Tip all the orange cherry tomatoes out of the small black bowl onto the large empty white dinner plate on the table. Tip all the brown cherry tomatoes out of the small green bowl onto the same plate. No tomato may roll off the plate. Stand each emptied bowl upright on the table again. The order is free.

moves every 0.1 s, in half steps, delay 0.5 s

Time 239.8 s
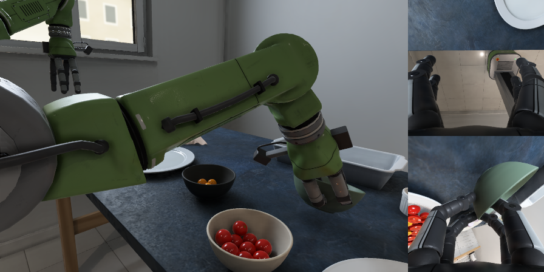C513 R558548349553580526521457588000t520494645i518508646m482510645r482496644e462510289 L393512451500600497564498423126t518574647i518426647m482426647r482574647e370475383

R424460562492474483500
R419468566491474484500
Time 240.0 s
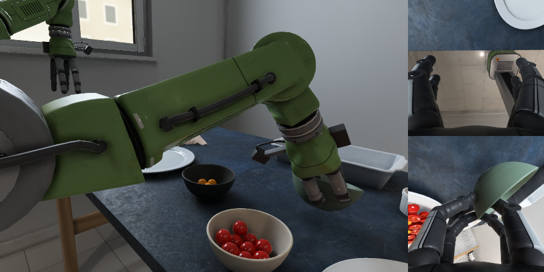C513 R558546350554580527518458589000t520494645i518508646m482510645r482496644e462510289 L393512451500600497564498423126t518574647i518426647m482426647r482574647e370475383

R418474567491476484500t498519489i501467478m501471483r501526484
R416480569492478486500
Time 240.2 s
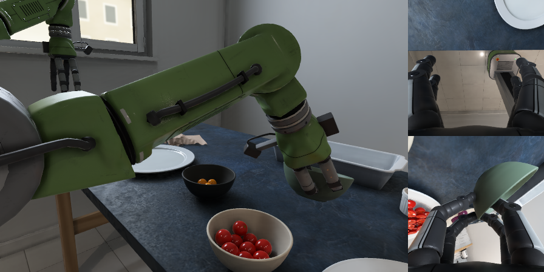C513 R554542353556578528509460591000t520494645i518508646m482510645r482496644e459511289 L393512451500600497564498423126t518574647i518426647m482426647r482574647e370475383

R416484569493480487500
R418488570493480487500
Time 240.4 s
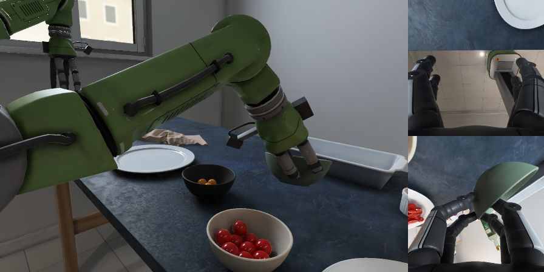C513 R546538360559575531498463593000t520494645i518508646m482510645r482496644e455512290 L393512451500600497564498423126t518574647i518426647m482426647r482574647e370475383

R416492569493480487500
R416494569493478487500
